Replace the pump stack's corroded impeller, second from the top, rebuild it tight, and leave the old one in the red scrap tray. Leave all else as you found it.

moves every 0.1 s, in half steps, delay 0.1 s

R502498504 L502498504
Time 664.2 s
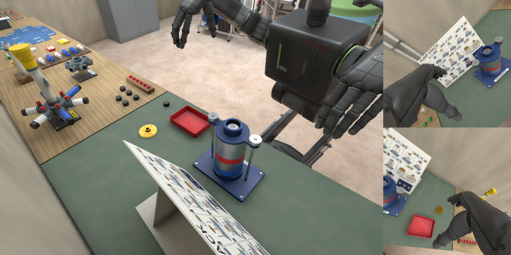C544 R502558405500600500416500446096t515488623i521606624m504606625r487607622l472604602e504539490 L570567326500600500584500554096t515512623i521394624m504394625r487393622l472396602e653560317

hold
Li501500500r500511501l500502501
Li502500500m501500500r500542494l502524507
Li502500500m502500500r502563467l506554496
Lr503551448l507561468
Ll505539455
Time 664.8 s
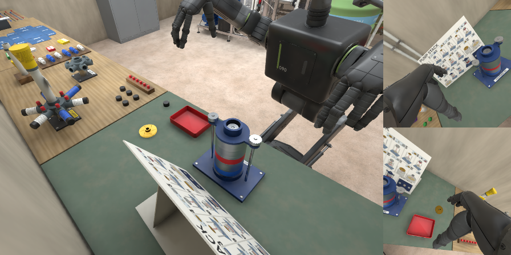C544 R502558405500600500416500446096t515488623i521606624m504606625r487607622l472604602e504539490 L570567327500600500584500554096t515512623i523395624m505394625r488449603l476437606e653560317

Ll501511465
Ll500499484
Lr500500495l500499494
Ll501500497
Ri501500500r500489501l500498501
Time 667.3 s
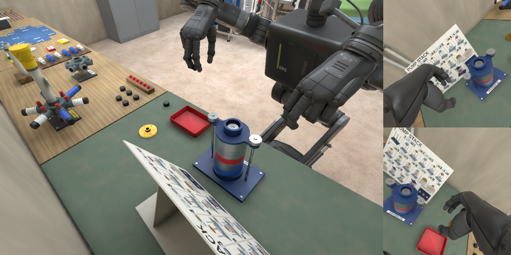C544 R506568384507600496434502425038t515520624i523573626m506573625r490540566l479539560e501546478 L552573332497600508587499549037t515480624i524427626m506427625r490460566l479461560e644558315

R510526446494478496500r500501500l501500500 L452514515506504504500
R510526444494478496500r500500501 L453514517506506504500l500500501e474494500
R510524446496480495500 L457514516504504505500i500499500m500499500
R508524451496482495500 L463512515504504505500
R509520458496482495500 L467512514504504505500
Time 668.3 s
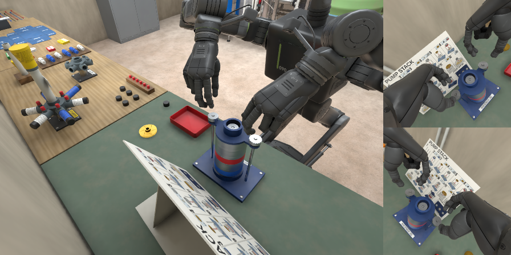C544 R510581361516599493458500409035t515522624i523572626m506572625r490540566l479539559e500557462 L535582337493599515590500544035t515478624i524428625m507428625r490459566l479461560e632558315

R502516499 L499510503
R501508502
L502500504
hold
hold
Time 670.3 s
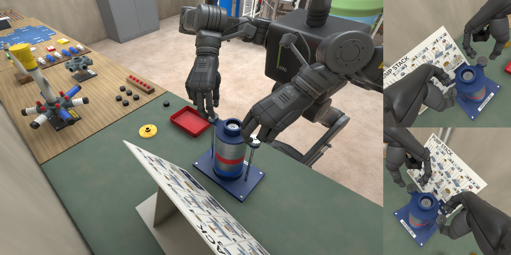C544 R510590361516598493459500409035t515522624i523572626m506572625r490540566l479539559e498563462 L535590337492598516590500544035t515478624i524428625m507428625r490459566l479461560e633563313

R502516504 L500514504
hold
hold
hold
hold
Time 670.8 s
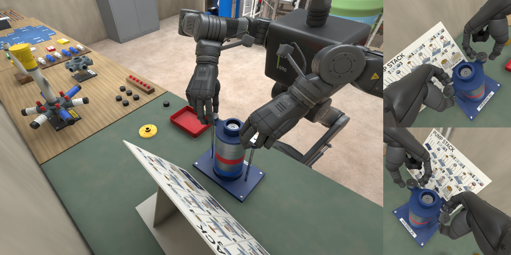C544 R510595361516598493459500409035t515522624i523572626m506572625r490540566l479539559e497564463 L535595337492598516590500544035t515478624i524428625m507428625r490459566l479461560e634564313

hold
R505498513 L513498505
R511498521 L524498505
R529496514 L532496489
R541496494 L525496470
R526498468 L496498463e504500500
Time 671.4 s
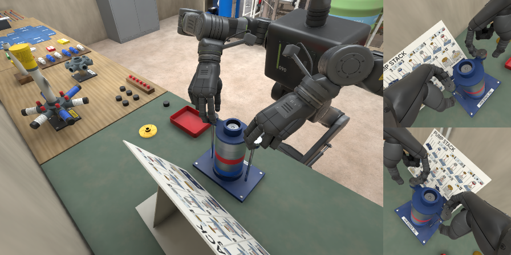C544 R513594363516598493459500409039t515522624i524574626m506577626r490540566l479539559e497564465 L539595336492598515590500544038t515478624i524423626m507427625r490459566l479461560e637565313

R493498457m501494499 L464498476i499506499
R447498481 L444496521i500502500
R424500520m500499500 L450498563
R445498555 L491496577i500499500
R485498564t492507499m500501500 L528498558t507494500
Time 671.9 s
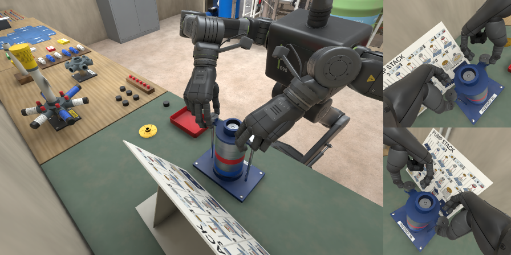C544 R507595359516598494459501409042t520515625i523572626m506572625r490540566l479539559e498564460 L532595338492598516590500544041t510484625i524428626m507428625r490459566l479461560e631563313

R550496527 L554498489
R585496480t500501500 L555498434e569522495
R562496446 L515498425e532510498
R512498445i501492499 L473498455m499504499
R452498478i500498499m500496499 L447498517i500502500
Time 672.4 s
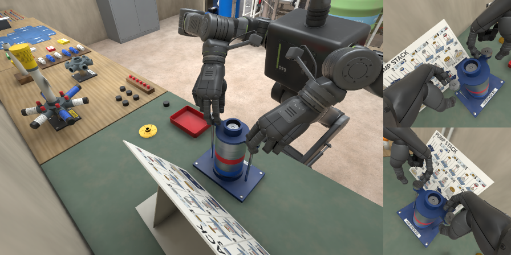C544 R515594359516599493459500409037t515522624i523573626m506574626r490540566l479539559e498563462 L538595332492598516590500544036t515478624i524427625m507427625r490459566l479461560e639565313

R422500521m500499500 L448498564
R445498557i500501500 L490496575
R485498564t492507499 L527498556
R550498527 L556498488
R585496480t499501500 L555498434e569522495
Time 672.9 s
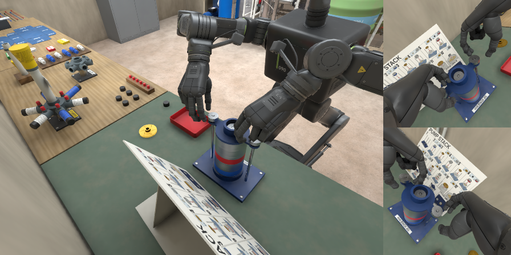C544 R506595366516598493459500409036t515521624i524572625m506572626r490540566l479539559e496565466 L534595343492599515590500544036t515479624i524428625m506428625r490459566l479461560e631563314

R562498446 L517498424m500501500e528508499
R514500445t501499500i501492499 L474498457m500504499
R452498478i500498500m500496499 L447496517m500501500
R422498521m500499499 L448498564
R444498558 L490498575
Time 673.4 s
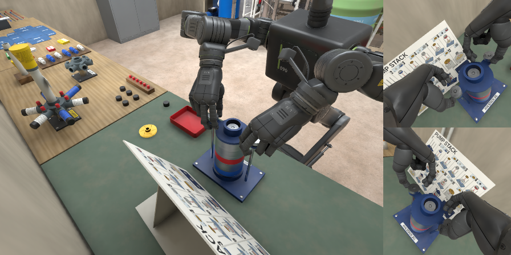C544 R511594356516598494460501408039t520518625i524572625m506572625r490540566l479539559e499564458 L533595334492598516590500544039t511481624i524428626m506428625r490459566l479461560e634564313

R485498564t493507499 L528498553
R550498527e499486518 L556498488
R587496480t499501500 L555496434
R562496446 L515498425
R513500443i501492499m500499500 L473502455
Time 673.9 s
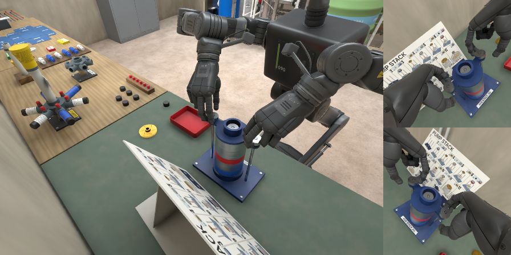C544 R513594362516598492458500409040t515521624i523576626m506577626r490540566l479539559e497563465 L538594335492598515590501544038t515479624i525424626m506426626r490459566l479461560e637565313

R452498478i500498500 L447498517e445482503
R425500522 L450498563e442476506
R444498558t499501500i500501500 L491496577e474480506
R483498563t493507499 L527498556
R549496525 L554498489
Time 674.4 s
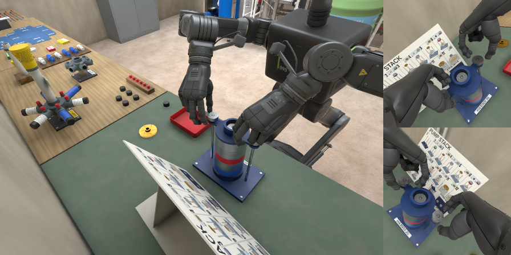C544 R505595363516598493459500409037t515520625i524572625m506572625r490540566l479539559e497565464 L532595342492599515590500544037t515480624i524428626m506428625r490459566l479461560e630562314

R585494480t500501500 L555496434
R563496448 L517498424
R514498445i500493499 L473500455
R452498478i500498500 L446498516e443480504
R422500521 L448496564
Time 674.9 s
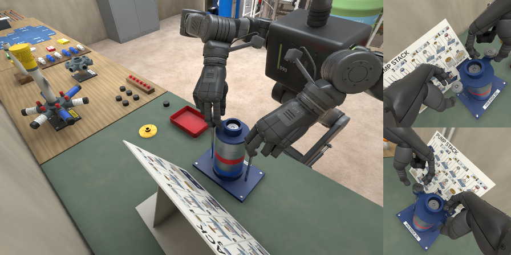C544 R514594356516599494459500409036t515522624i524572625m506573625r490540566l479539559e499563459 L536595331492598516590500544036t515478624i524427626m506428625r490459566l479461560e637566313

R444498558 L491494577
R485498564t492507499 L527498556
R550498527 L555498486
R585496480t500501500 L555498434
R562496446 L515498425
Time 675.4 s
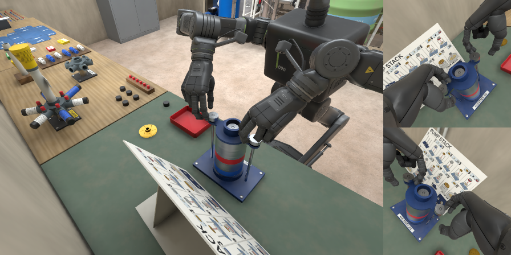C544 R509594365516598492458500409038t514522624i523578626m506572625r490540566l479539559e496565467 L537594340492599515590501544038t515479624i524428626m507423626r490459566l479461560e634563313

R515498442i501492499 L473500455e477496501
R454498478i500498500 L448496517e441480505
R425500522 L450496563e442476506
R444498558t499500500 L491496577e474486504
R480498567t492506499 L526498558e512494502
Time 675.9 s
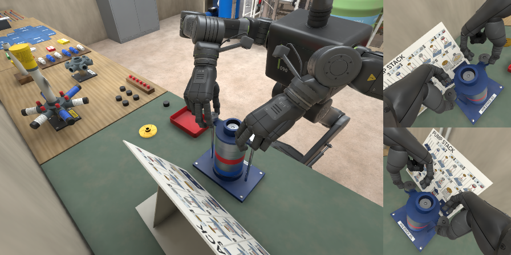C544 R507594359516598494459501409041t519516625i524572626m506572625r490540566l479539559e498565460 L532594338492598516590500544041t512483625i524428626m506428625r490459566l479461560e631563313

R528498536 L544498508
R550496501t500501500 L541496473
R541496485 L524498469
R530498490 L514500481
Ri501492499 Lm499507499
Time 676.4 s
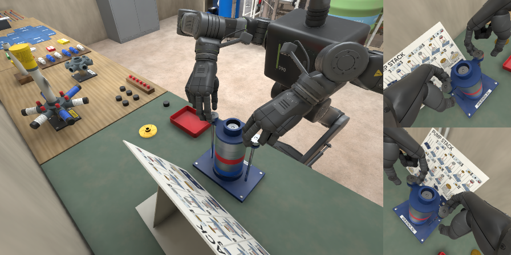C544 R510594364516598493459500409039t515521625i523578626m506572625r490540566l479539559e496564466 L538594339492598516590501544039t515478624i524426626m507423626r490459566l479461560e636564313

Ri500492499 Lm499507498
Ri500491498m501498500 Li499504499
Ri500490498 L505498502i499505499m500508498
R523498497i499489498m501497500 L514498488m500508498
R542498487i499489498 L521498468i498506499m500509498
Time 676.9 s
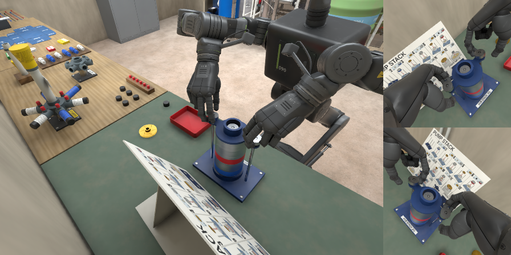C544 R511594364516598493459500409039t515521625i525577626m506574625r490540566l479539559e496564465 L538594338492598516590501544039t515478624i525424626m506425626r490459566l479461560e637564313

R533498469i498489498m500495499 L501498461i498507499
R502498456i499495499 L468498470i498510499m500501500
R453498474i500504501m500494499 L444498512i500505500m500496501
R422500510i500506502m500501500 L443500556i501499500m500495501e434474508
R438498549 L481498575i501496501
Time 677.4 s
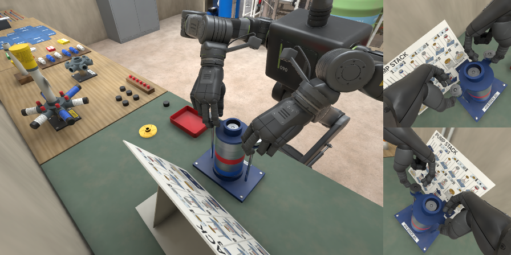C544 R511594357516598494460501409035t518519625i524568624m507570625r490540566l479539559e499564458 L534595333492598516590500544034t513480624i523431625m506430625r490459566l479461560e634565313

R475496566i500503500 L522494564
R539496538t497505499i500501500e495488526 L553496502i500498500
R584496489t499501499e511478480 L560496441
R568496450 L523498424
R525500440i501492499 L480500446m500505499
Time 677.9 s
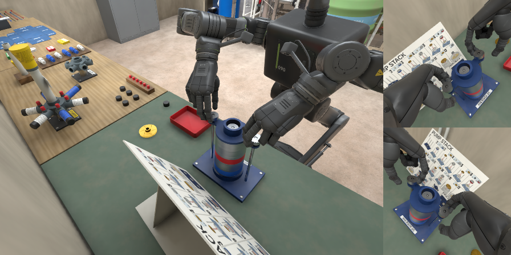C544 R512594363516598492458500409040t515522624i523577626m506576626r490540566l479539559e496563466 L538594336492598515590501544039t515478624i525424626m506425626r490459566l479461560e637564313

R464498469m500495499 L450498503i499504500
R424500514m500499500 L445498557i500501500
R437498552 L481496579
R473498567 L521496567e510488503
R539498536t497505500i500501500 L550498501
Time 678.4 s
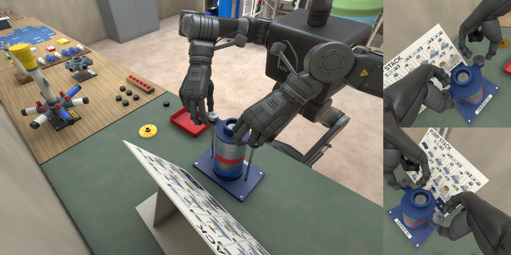C544 R505594362516598493459500409038t516519624i524572625m506572625r490540566l479539559e497565463 L532594341492598516590500544037t514480624i524428625m507428625r490459566l479461560e629562314

R584494489t500501500 L559498439
R570494450 L525498423
R527498439i501492499 L483500447m499505499
R465498471i500497500m500495499 L450496505i499503500
R424500514m500499500 L445496557e436476507
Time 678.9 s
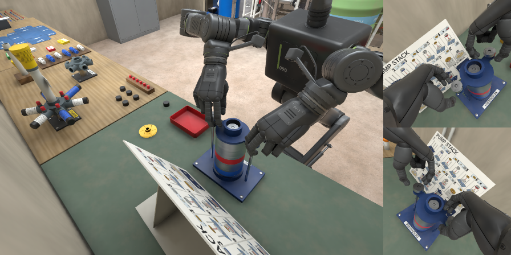C544 R515594356516599494459500409036t515521624i524573625m506573625r490540566l479539559e498563459 L536594331492598516590500544036t515478624i524427625m507428625r490459566l479461560e637565313

R437498552 L480496577e464480506
R475498566t493505500 L522498564e506488504
R540496535t497505500 L551498503
R584498489t499501500 L559498439
R568496450t501500500 L524498421
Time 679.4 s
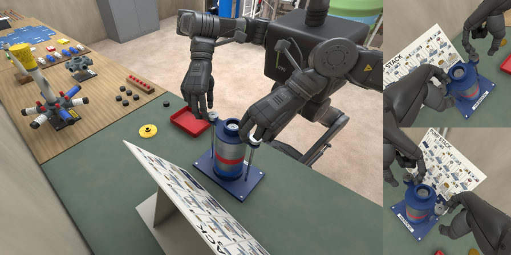C544 R508594366516598492458500409038t514521624i522576626m506572625r490540566l479539559e496565467 L536594341492599515590501544038t515479624i523428626m507424626r490459566l479461560e634562314

R527500439 L482500445
R466498469 L452496504
R425498513 L444496559
R438498554 L480498577e466476507
R475498566t493505499 L522498564e508488503
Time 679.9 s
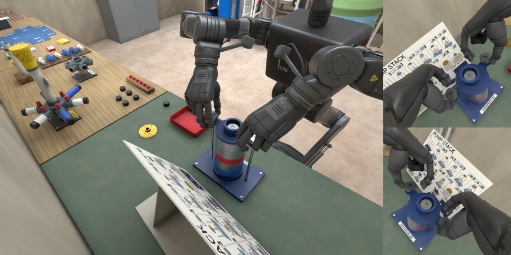C544 R508594358516598494459501409042t520515625i523572625m506573625r490540566l479539559e498565460 L532594337492598516590500544041t511484624i523428626m506428625r490459566l479461560e631563313

R540498534t496505499 L552498500
R585494487t499502500 L559496439
R569496452 L524498421
R526498442t501500500i501492499 L480500446
R465498471m500495499 L451498507
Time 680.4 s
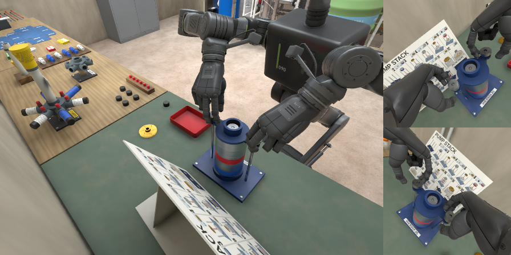C544 R515594360516599493459500409037t514522624i523573625m506574626r490540566l479539559e497563462 L538594332492598516590500544036t515479624i524427626m506428625r490459566l479461560e639565313

R425500513m500499500 L446498559e434476508
R437498552e481508549 L480496577e465476505
R473498567t493504500 L520496565
R539496536t496504500 L551498503
R584498489t499501500i500501500 L560496441
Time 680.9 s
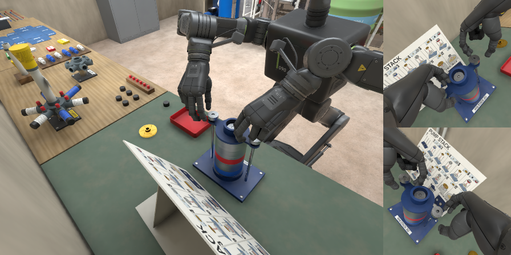C544 R505594365516598493459500409036t515521624i524572625m506572626r490540566l479539559e496565466 L534594343492599515590500544036t515479624i523428626m506428625r490459566l479461560e631561314

R568496450 L525498423
R527498439t501500500i501492500 L482500445
R463498472i500497500m500496499 L450498505m500501500e448480504
R424500514i500499500 L444498558
R437498552 L480496577
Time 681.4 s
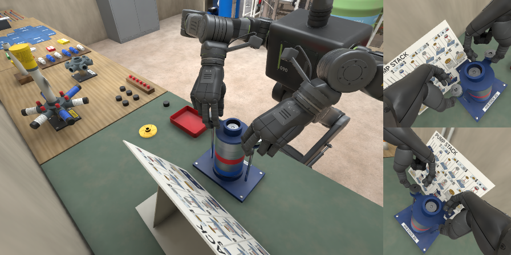C544 R511594356516599494460501409038t517519625i524572625m506572625r490540566l479539559e499563458 L534594333492598516590500544037t514480624i523428626m506428625r490459566l479461560e635564313

R477498566 L523496562
R544498534 L554496500
R586496489 L559496439
R568496450 L523498424
R521500442i500492500 L481500447
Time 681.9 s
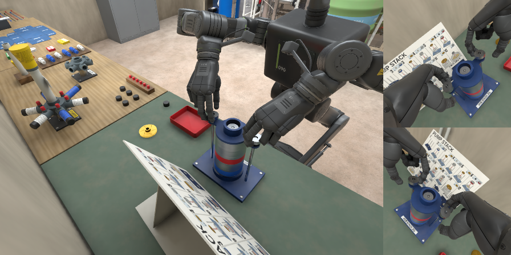C544 R513594363516598492459500409041t515521625i524576626m506578626r490540566l479539559e496564465 L539594336492598515590501544039t515479624i524424626m507425626r490459566l479461560e637564313

R461498473i500498500 L449496508e448480504
R424498514 L444498559
R437498552 L480498577
R476496564 L521498563
R527498541 L545498516
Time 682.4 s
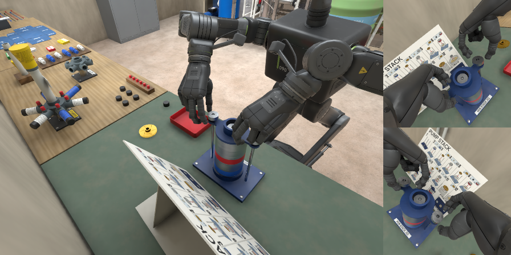C544 R505594362516598493459500409037t515520625i524572625m506572625r490540566l479539559e497565463 L532594342493599515590500544037t515480624i523428626m507428625r490459566l479461560e630561314

R552494505 L544496476
R540496477 L517496463
R519498468 L492498471
R501498480i500493499 L485498491m499507498
L487498501m500502499
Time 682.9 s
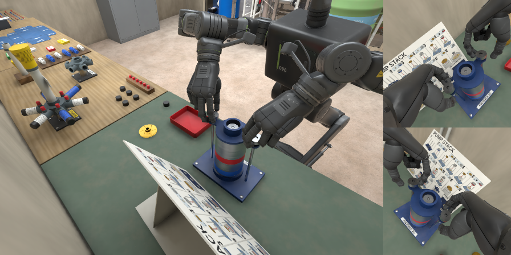C544 R511593361516599493459500409036t515521625i524573626m506572625r490540566l479539559e497564464 L536594337492598516590500544036t515478624i524428626m507427626r490459566l479461560e635563313

Ri499500500
R501498502i500501500 Lm500499501
hold
Lm500499500
Rt500502500i500499500m500498500 Lt500499500i500502500m500502500
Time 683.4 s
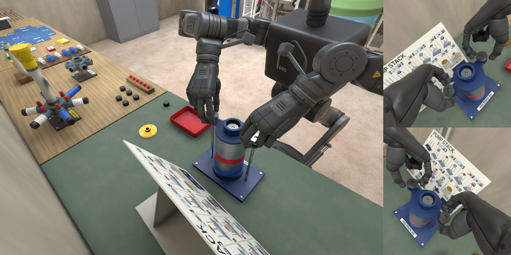C544 R511593361516598493459500409036t515521625i524572625m506572625r490540566l479539559e497564462 L535594337492598516590500544035t515478624i523428626m506428626r490459566l479461560e634563313

Rt500506500i500496500m500495500 Lt500495500i500506500m500506500
Lm500505500
Rt500505500i500496500m500495500 Lt500496500i500506500m500506500
Rt500505500i500496500m500495500 Lt499496500i500506500m500505500
Rt500505500i500496500m500499500 Lt499496500i500506500m500503500
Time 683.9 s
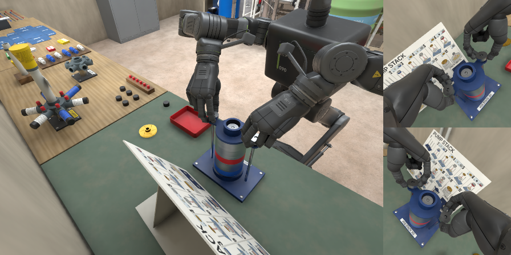C544 R511593361516598493459500409025t515527625i524568625m506567626r490540566l479539559e497564462 L535594337492598516590500544025t516474624i524435626m506434626r490459566l479461560e634563313

Rt500502499i500499500m500499499 Lt499500500i500502500
Rt500511497i499496499m500495498r500500498l500500499 Lt501492498i499504498m500505498r500500499l500500499
Rt501517495i499493498m500491497r500500497l500500497 Lt502483495i499508497m500509496r500500497l500500497
Lt503476492i498511496m499512495l501500497
Ri499492498m500491497r500500497l501500497 L502496504r500500497
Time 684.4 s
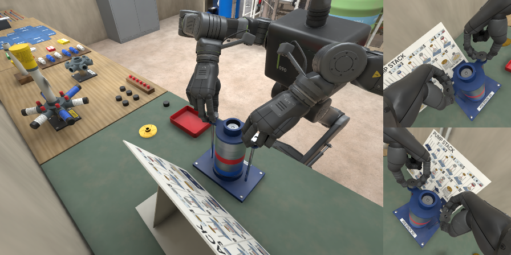C544 R511594361516598493459500409022t515529624i524566625m506566625r490540564l479539558e497564462 L535594337492598516590500544021t515472624i524437625m507435625r490459565l479461558e634563313

R501488502r500500497 L501484502i498512496m499513495r500500497l501499497
R499474503r500500497l501501498 L500470500t501478493
R497460503r500500497l500500498 L504456500r500500497
R494456507498502501500 L512452502m500512495r500500497l500500498e504482505
R477468514498506501500t502518494i498491498m500491497r500500497l500500498 L532466504e525490503
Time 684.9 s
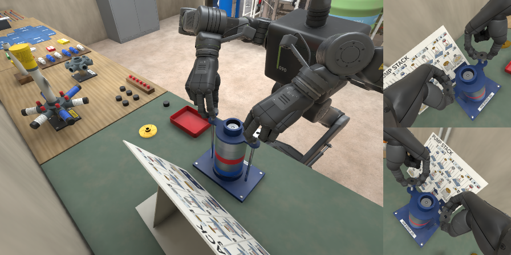C544 R510589361516598493459500409022t515529624i524566625m506565625r491540560l479539554e498563462 L536588337492598516590500544020t516472624i524438625m506436625r491460561l479460554e634562314

R460490523500510500500t502521493i498490497m500490496l500501498 L552488505r499499497l500500498e548504500
R450526527500514500500t502523492i498489497m500489496r500501498 L564522504
R458554524500516500500t502522492l500501499e486522529 L564550502
R466582518500518500500l500501499e485532528 L556580501r500499498l500499499
R474596515500518500500r499501499 L550596501
